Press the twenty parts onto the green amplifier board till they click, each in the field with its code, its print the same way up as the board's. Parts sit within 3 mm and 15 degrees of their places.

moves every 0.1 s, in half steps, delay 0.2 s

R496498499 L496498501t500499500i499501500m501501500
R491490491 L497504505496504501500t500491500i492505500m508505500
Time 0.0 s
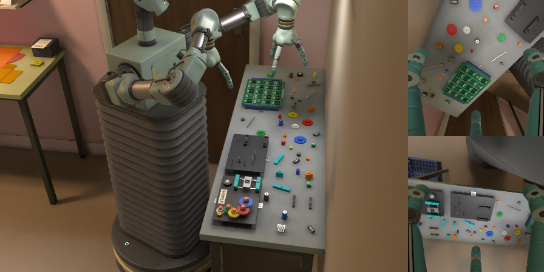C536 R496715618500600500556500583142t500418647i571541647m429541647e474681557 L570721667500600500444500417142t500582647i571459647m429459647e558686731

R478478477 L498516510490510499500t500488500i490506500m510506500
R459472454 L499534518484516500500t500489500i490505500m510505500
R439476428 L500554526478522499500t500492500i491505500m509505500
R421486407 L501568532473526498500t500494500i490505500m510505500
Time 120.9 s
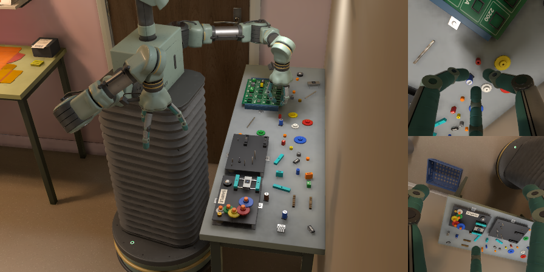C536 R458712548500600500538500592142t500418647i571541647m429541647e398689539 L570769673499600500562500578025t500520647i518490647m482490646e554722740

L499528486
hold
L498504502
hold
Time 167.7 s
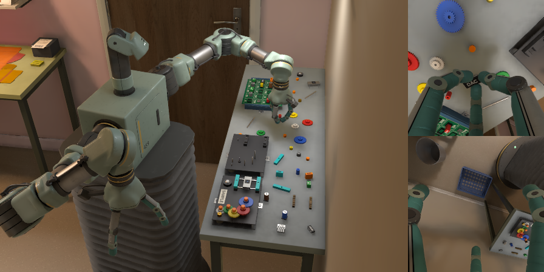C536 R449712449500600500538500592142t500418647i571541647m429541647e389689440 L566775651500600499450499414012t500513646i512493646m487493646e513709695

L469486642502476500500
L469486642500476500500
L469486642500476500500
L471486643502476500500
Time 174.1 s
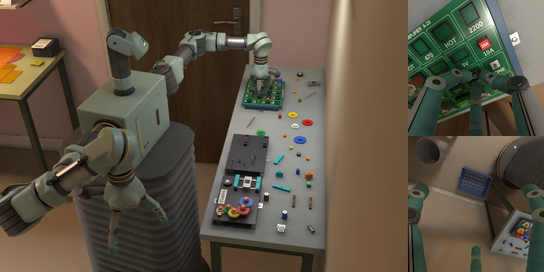C536 R449712449500600500538500592142t500418647i571541647m429541647e389689440 L553780711499600499481499402013t500514647i513493646m487493647e483718712

L498496506t500495500m505503500
L498498506t500495500i496503500m505503500
L500502506m503501499
L500506504500500498500t500495498i494503497m506504497
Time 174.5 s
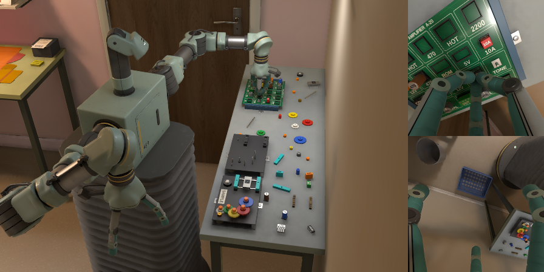C536 R449712449500600500538500592142t500418647i571541647m429541647e389689440 L553779712499600499481499402002t500508647i508495647m492496647e483718712

L500508502t500495497i493504496m507504496
L498512500
L496514500i494504497
L496520500t500495498
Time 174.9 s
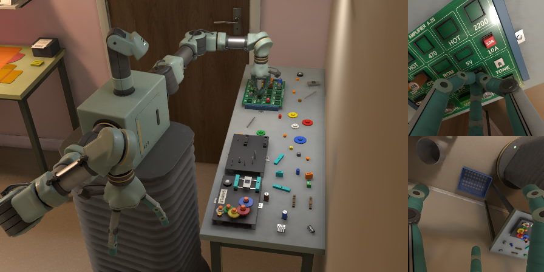C536 R449712449500600500538500592142t500418647i571541647m429541647e389689440 L553780713500600500481500402000t500507647i507496647m494496648e483718712

L496526500t500494497i493504496m508505496
L496532500t500493497i491505495m509506495
L498534500
hold
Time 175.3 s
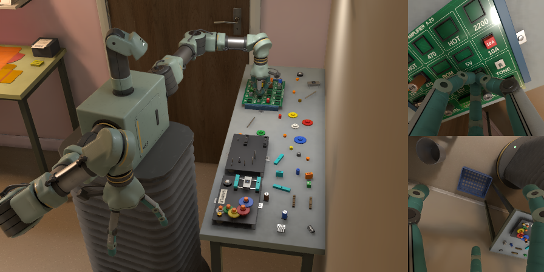C536 R448712448500600500538500592142t500418647i571541647m429541647e389689440 L553781713501600500481500402000t500506647i507496647m494496647e483718712

L498534502
hold
hold
hold
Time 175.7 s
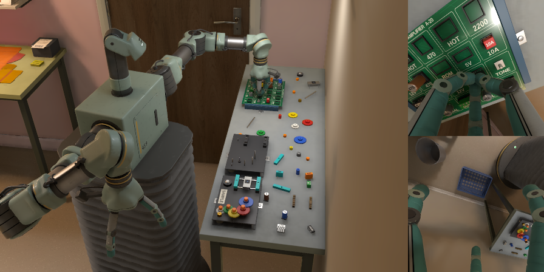C536 R448712448500600500538500592142t500418647i571541647m429541647e389688440 L553781712501600500481501402000t500506646i506495647m494495646e484717711

L498514502
L498492502i492506496e496508500
L498468500500490502500t500499498i496503497m504504497
L499444490500478500500t500507499i504498499m495499499
L503436454500458498500t500512500i510495500m490495500
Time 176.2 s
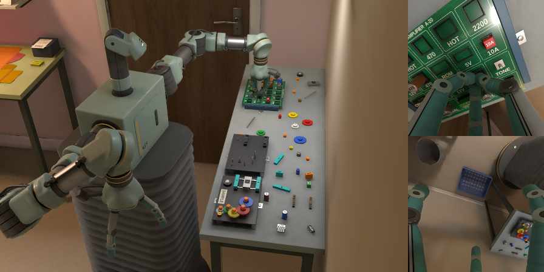C536 R448712449500600500538500592142t500418647i571541647m429541647e389688440 L553781713500600500481500402000t500506647i507496647m494496647e483718711

L507448414500440498500t500512500i510494500m490494500
L518468375500424498500t500508501
L523482355500414498500
L527490345500408496500
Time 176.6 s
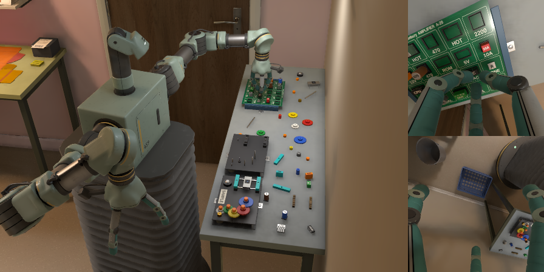C536 R449712449500600500538500592142t500418647i571541647m429541647e389689440 L554773707501600500500500400016t500516646i513492646m487492646e484718711

L526492343500406496500
L524494343498406496500
L522494343498406496500
L524494343498406496500
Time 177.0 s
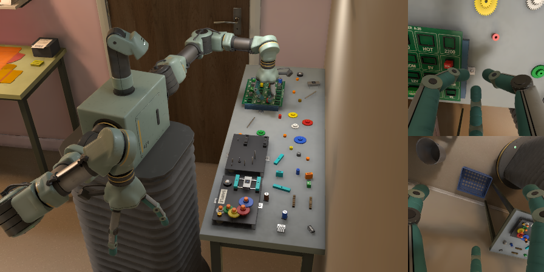C536 R449712449500600500538500592142t500418647i571541647m429541647e389689440 L559771683502600502547501412024t500520647i517490646m483490646e492714708

L524494343498406494500
L526494343496406494500e599464424
L526494343496406494500e597468418
L524492343496406494500
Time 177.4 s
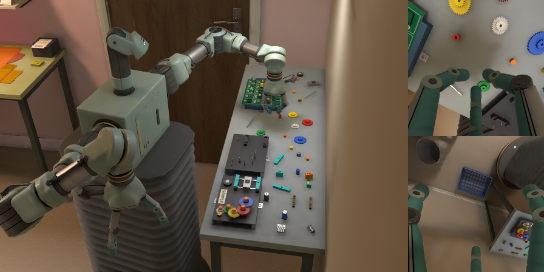C536 R449712449500600500538500592142t500418647i571541647m429541647e389689440 L563771657503600503585499448024t500520647i517490646m483490646e507709700

L524492343496406494500
L524494343494406494500
L523494345494406494500
L523494345494406494500
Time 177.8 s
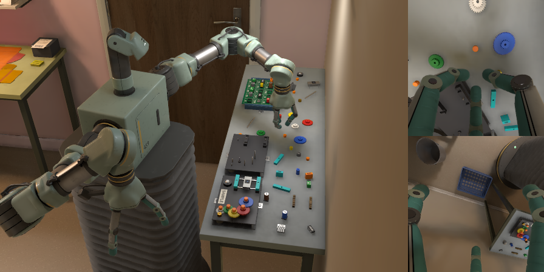C536 R449712449500600500538500592142t500418647i571541647m429541647e389689440 L567770631505600504600495497024t500520647i517490646m483490646e523705685

L523494345494406494500
L526494343494406494500
L525494345494406492500
L523494351494410492500
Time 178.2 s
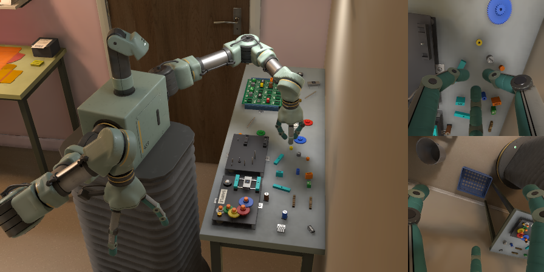C536 R449712449500600500538500592142t500418647i571541647m429541647e389689440 L572769606506600505587493548024t500520647i517490646m483490646e536705666

L521496359494416492500
L518502377494426494500
L516510399494436494500
L510522432494450496500
